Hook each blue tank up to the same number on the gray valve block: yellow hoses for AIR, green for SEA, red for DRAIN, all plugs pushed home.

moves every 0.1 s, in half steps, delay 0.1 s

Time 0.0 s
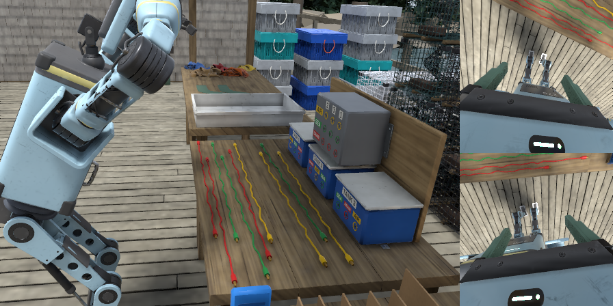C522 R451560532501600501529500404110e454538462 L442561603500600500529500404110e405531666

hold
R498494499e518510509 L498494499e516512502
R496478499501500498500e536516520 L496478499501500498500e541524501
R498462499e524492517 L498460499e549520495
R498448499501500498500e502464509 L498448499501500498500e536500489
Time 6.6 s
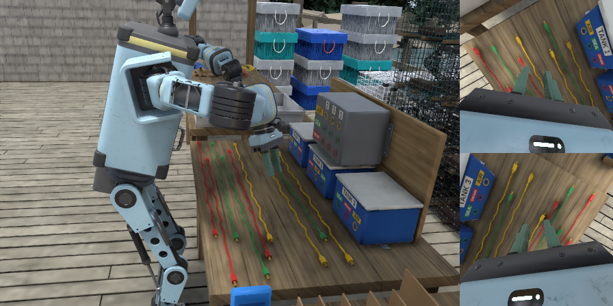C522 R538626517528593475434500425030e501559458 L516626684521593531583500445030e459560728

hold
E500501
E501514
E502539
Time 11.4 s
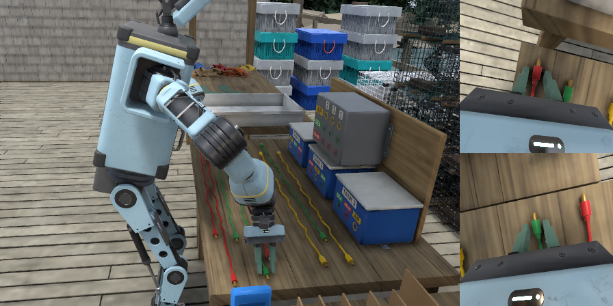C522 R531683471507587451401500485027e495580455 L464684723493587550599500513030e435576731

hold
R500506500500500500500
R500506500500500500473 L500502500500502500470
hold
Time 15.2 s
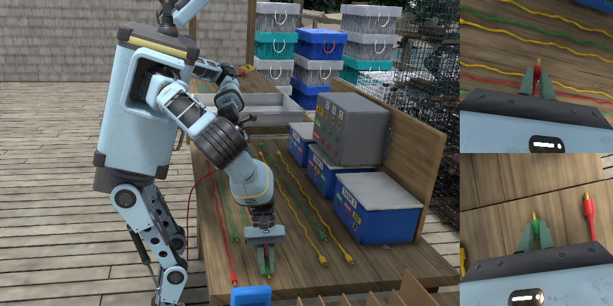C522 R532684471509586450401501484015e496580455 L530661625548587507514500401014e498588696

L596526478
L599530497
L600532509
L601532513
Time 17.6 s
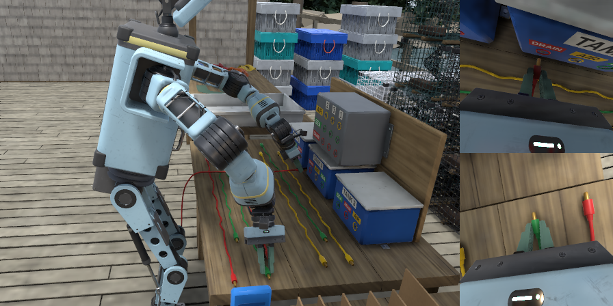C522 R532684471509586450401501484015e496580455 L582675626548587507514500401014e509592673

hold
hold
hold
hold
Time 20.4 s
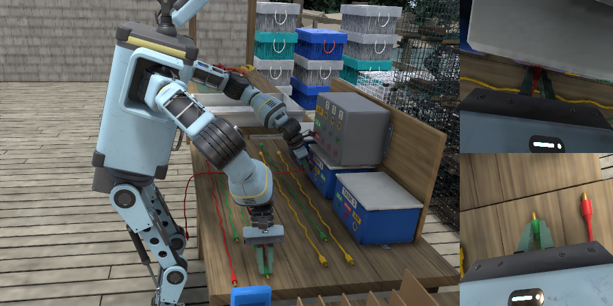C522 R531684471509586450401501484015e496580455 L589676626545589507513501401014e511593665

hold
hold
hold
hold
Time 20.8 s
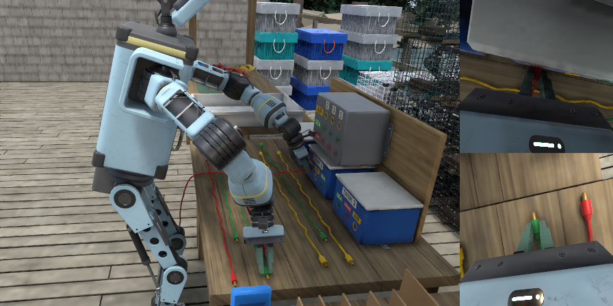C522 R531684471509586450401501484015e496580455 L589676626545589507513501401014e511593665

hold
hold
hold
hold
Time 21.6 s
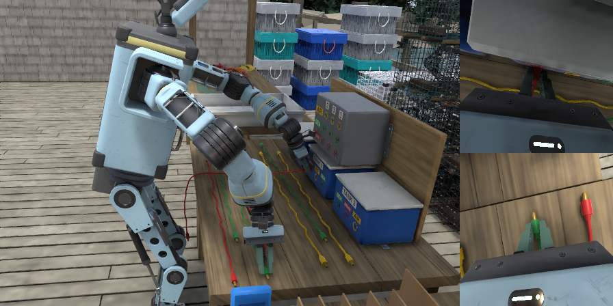C522 R531684471509586450401501484015e496580455 L589676626545589507513501401014e511593665

hold
hold
L520498505
L508498501
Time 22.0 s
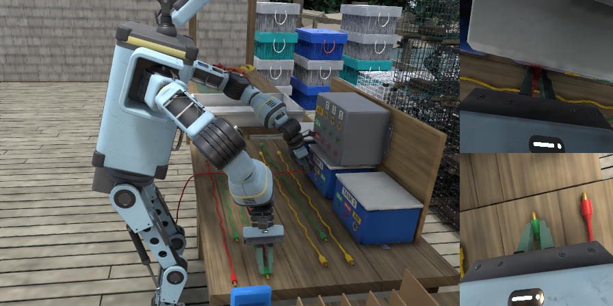C522 R531684471509586450401501484015e496580455 L589676626545589507513501401014e511593665

L502498500
L496498497
L496498497
hold
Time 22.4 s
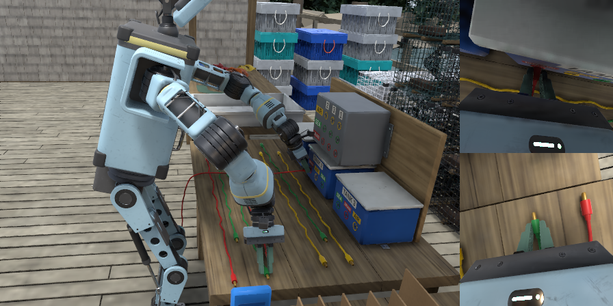C522 R531684471508586450401500485015e496580455 L589676626548587507513500401014e510593667

hold
hold
hold
hold
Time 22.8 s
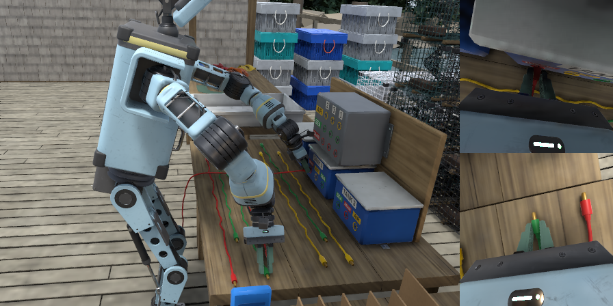C522 R531684471508586450401500485015e496580455 L589676626548587507513500401014e510593667

hold
hold
hold
hold
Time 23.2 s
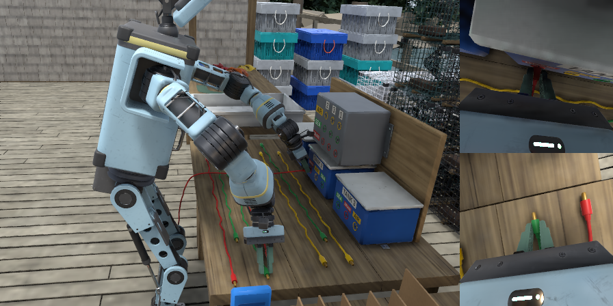C522 R531684471508586450401500485015e496580455 L589676626548587506513500401014e510593667

hold
hold
hold
hold
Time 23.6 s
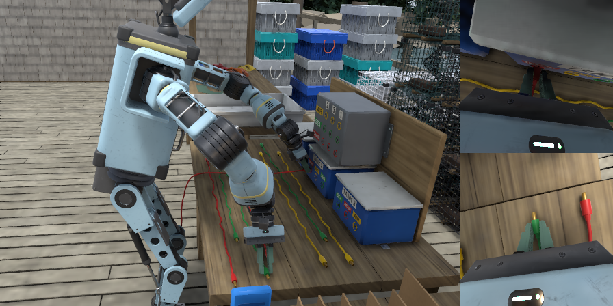C522 R531684471508586450401500485015e496580455 L589676626548587506513500401014e510593667

hold
hold
hold
hold
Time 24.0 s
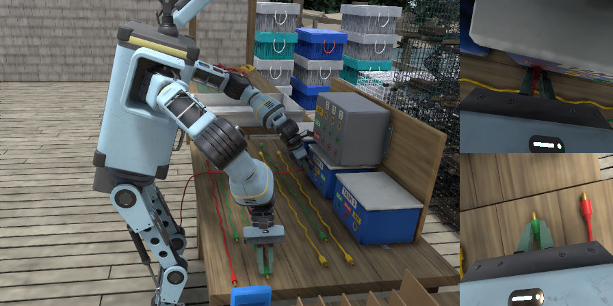C522 R531684471508586450401500485015e496580455 L589676626548587506513500401014e510593667

hold
R498490498 L494498497500500500516
R496472499502498500500
R493444507502492500500 L490486501
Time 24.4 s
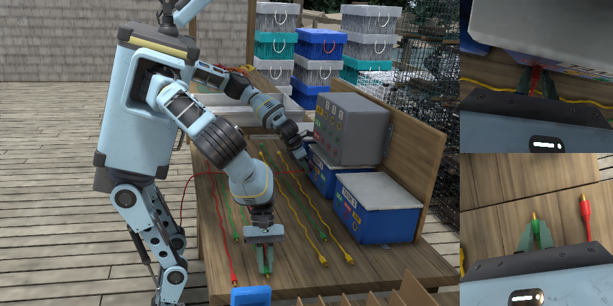C522 R531682471508587451401500484015e495580455 L589676625548587506513500401029e510593667

R488422515500484500500 L481476504
R488416527500476500500 L462464509
R489422539500468500500 L444456515500498502500
R489432555500464502500 L434458524500494502500
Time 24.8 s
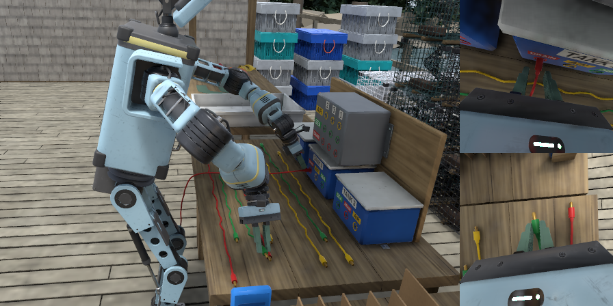C522 R529665475515587453405501470015e487574449 L583669627548587507513500401030e509589674

R489444569500462502500 L431466531500490500500
R492460580500462500500e525494511 L435476536500480500500
R493472586500464500500 L441482537500470500500
R494482590500464502500 L444488541502468500500e486490530
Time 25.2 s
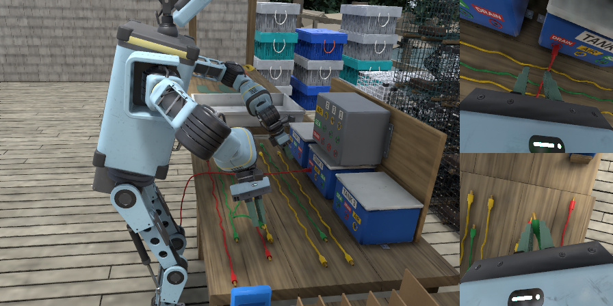C522 R526654491528587459417500444015e486571448 L568662634547587512525500403030e505584687

R496488592502462502500 L447492548502466502500
R498494593502464500500 L451494550500466502500
R500496595502464500500 L453494552500468500500
R504500593502462500500e567510559 L455496555500468500500
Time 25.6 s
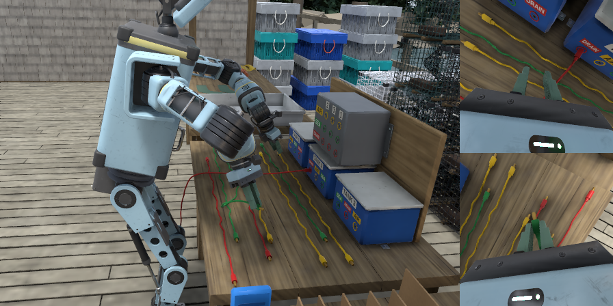C522 R525652511538587468437500423015e499573456 L556660644542587524548500412030e501583694

R506502594500462500500 L456498557500466500500
R506504594500464500500 L458500559502468500500
R506508594502464502500 L460500559502468500500
R508510594502462502500 L462498560500468500500
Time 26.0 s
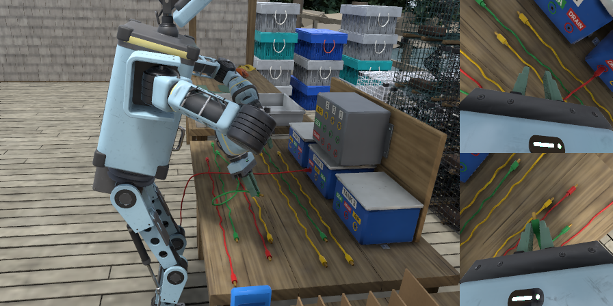C522 R526652532545587480461500408015e514576471 L547659657536587534568500427030e495583702

R510510594502462500500 L462500560500466500500
R510510594502464500500e541504572 L462502560500468500500
R512512592500464500500 L464502562500468500500
R520516591500462500500 L466502562500466500500
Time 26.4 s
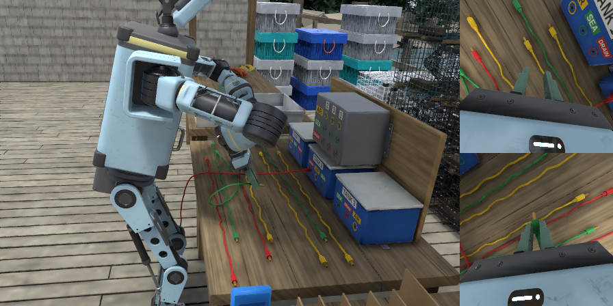C522 R528655553548587494489500401015e524578486 L538659670526587542584500447030e489583709

R526518590502464500500 L466502560502468500500
R537520588502472500500 L466504560502468500500
R548522583500484500500 L466504562500468500500
R563524573500492500500 L466504562500468500500
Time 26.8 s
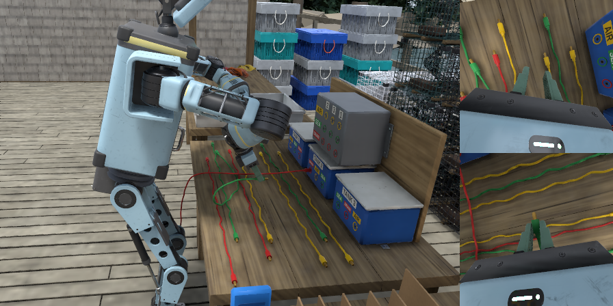C522 R535659573548587506512500401015e529579501 L531660684515587547595500470030e481583715

R577526561 L466506562500468500500
R589530542 L466508560500466500500
R595530527 L466510558500468500500
R599528517 L466514560500470500500
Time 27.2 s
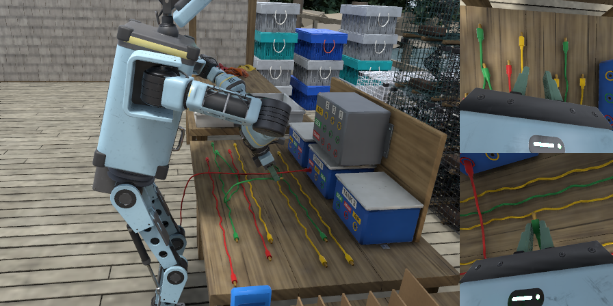C522 R553665585548588507514500401015e531581512 L523661697503587549600500494030e473582720

R601528511 L466520562500474500500
R599526511 L465530564500484500500e466494516
R595522511 L467538564e468494514
R584518509 L475544549
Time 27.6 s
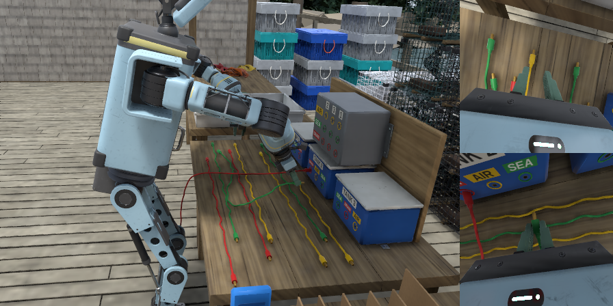C522 R575670589548588507514500401015e531584519 L516667711495587549599500510030e465582724

R564514506 L484546528
R544508502 L492534513
R526504499 L497522504
R512502502 L500510502
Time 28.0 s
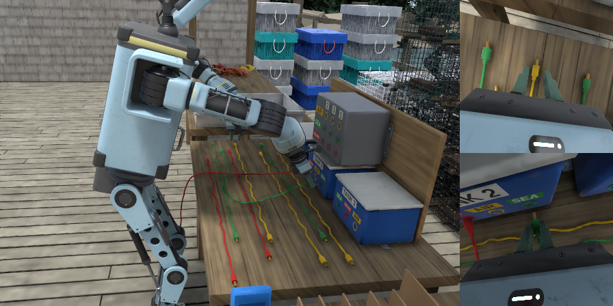C522 R588673590548587507514500401015e531587526 L512675717495587549599500510030e462583725

R504500501
L500500500
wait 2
R502500502 L502506502
R505500505500502500500 L501512504500498500500
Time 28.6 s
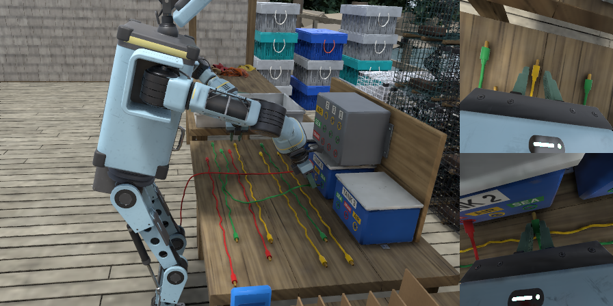C522 R588673591548587507514500401015e531587527 L512676717495587549599500510030e462584725

R505502507 L501520504
R505502507 L502526502
R507500505 L500528500500498500500
R512500504 L500526500
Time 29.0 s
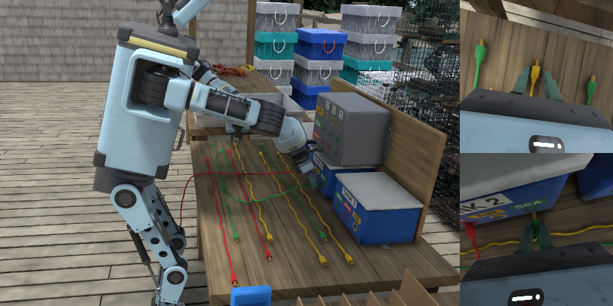C522 R590673592548587507513500401015e530588529 L513680718495587549599500511030e464586724

R514500502 L500520500
R514500502 L500512500
R512500502 L500504500
R514500502 L500502500500500500497
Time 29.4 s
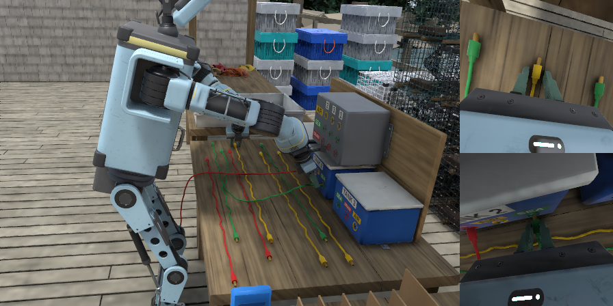C522 R592673592548588507513501401015e530588531 L513685718494587549599500512030e465588722

R518500502
R522500501 L504502501
R524500501 L506504501
R530500502
